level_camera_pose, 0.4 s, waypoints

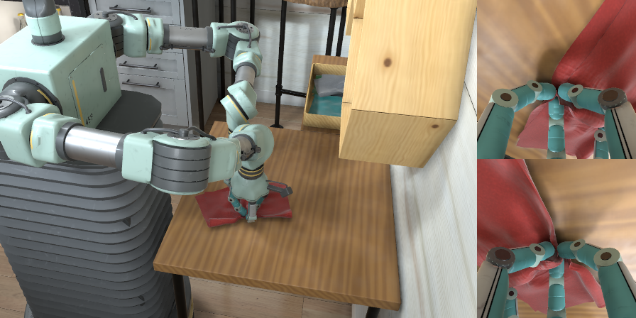R 26 833 845, -2 99 10, -78 5 -63, 5, tips 0 -11 144, 9 4 144, -8 5 144. L 8 833 943, 2 99 -10, 95 -5 -30, 4, tips 0 11 144, 9 -5 143, -8 -5 143. Base. Camera 846, 0 62 79, 100 0 0
R506708461498599510422505437005t500500500i500500500m500500500 L502708486502599490595495470004t500500500i500500500m500500500 B500500500

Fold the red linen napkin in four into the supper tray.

R506708461498599510422505437000t500510496i488494494m511493494 L502707486502599490594495466000t500491496i489506494m510506494
